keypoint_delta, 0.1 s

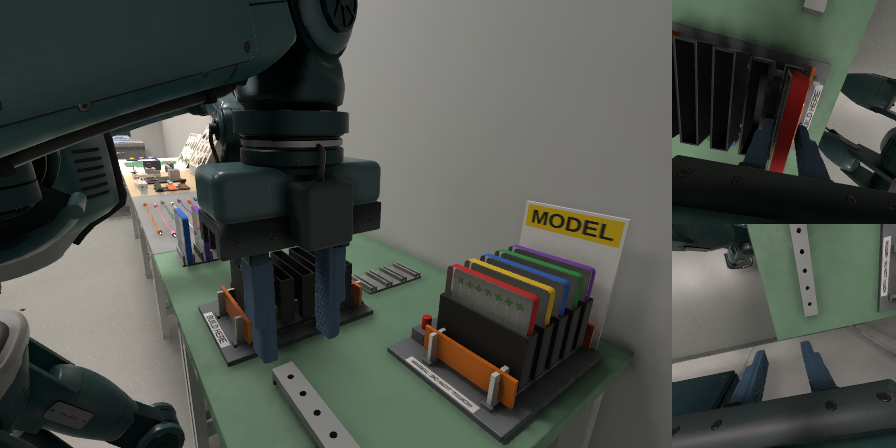R -26 145 217, 1 100 0, 83 0 55, 40. L -149 217 543, 0 100 0, -83 0 -56, 27. Base. Camera 358, 0 28 96, 100 -1 0

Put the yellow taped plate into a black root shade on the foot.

L501475500500500501500500501 B500500500
